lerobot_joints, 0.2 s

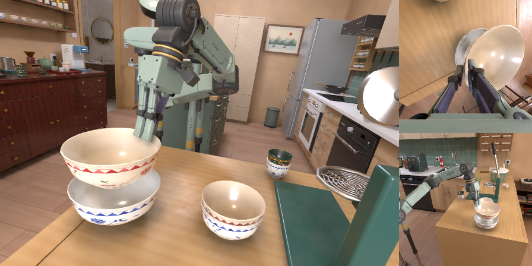R joints -73 110 69 85 70 93 -88, 752 202 1037, 29 -11 -95, 88 -35 31, 10. Torso joints 574. Camera 1152 391 1198, -92 -18 -34, -23 97 10
{"j1.pos": -72.5, "j2.pos": 109.8, "j3.pos": 68.9, "j4.pos": 84.6, "j5.pos": 70.3, "j6.pos": 93.4, "j7.pos": -88.2, "grip.pos": 8, "t1.pos": 574.4}

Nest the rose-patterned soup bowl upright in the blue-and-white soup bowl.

{"j1.pos": -74.8, "j2.pos": 107.7, "j3.pos": 69.1, "j4.pos": 88.8, "j5.pos": 71.6, "j6.pos": 90.4, "j7.pos": -89.6, "grip.pos": 0, "t1.pos": 574.4}
